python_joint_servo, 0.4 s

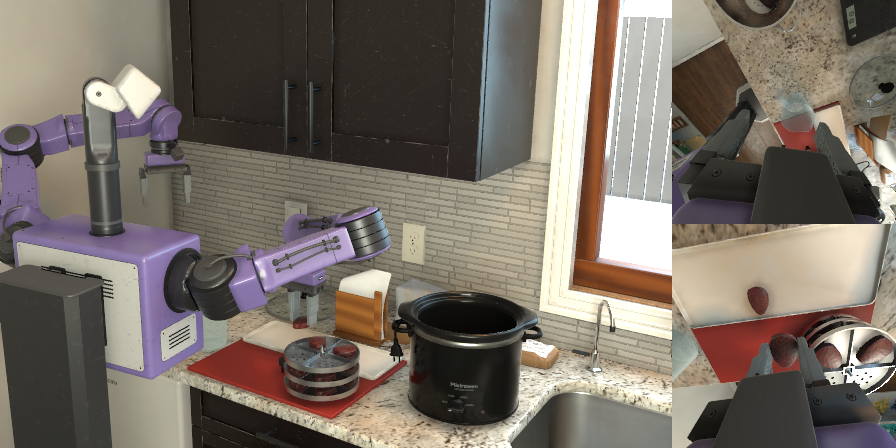R joints 120 51 56 114 -52 -87 85, 463 -205 1043, 1 1 -100, -7 -100 -1, 38. L joints 142 41 60 93 87 119 -126, 481 202 1276, 0 0 -100, 77 -64 0, 94. Torso joints 837. Base. Camera -1100 -1089 1780, 86 44 -27, 46 -89 1
right.servo_j([2.093, 0.887, 0.971, 1.984, -0.903, -1.513, 1.478])
right.gripper.move(0.038)
left.servo_j([2.479, 0.709, 1.052, 1.622, 1.523, 2.075, -2.202])
left.gripper.move(0.094)
torso.move(0.837)
base.move(0.000, 0.000, 0.000)

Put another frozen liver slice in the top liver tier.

right.servo_j([2.323, 1.394, 0.843, 2.304, -0.901, -1.812, 1.498])
right.gripper.move(0.034)
left.servo_j([2.480, 0.709, 1.052, 1.622, 1.522, 2.076, -2.203])
